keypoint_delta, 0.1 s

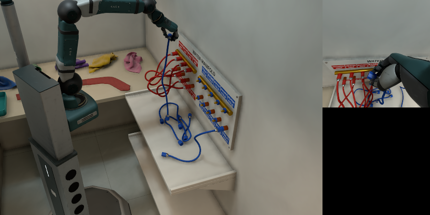R 37 731 1613, -5 87 48, 96 17 -20, 15, tips 13 35 123, 23 66 128, 3 65 128. Base. Camera 2046, 0 59 81, 100 0 0

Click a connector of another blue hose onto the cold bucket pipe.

R500500500514502497486497502t505523491i498483495m501491497 B500500500
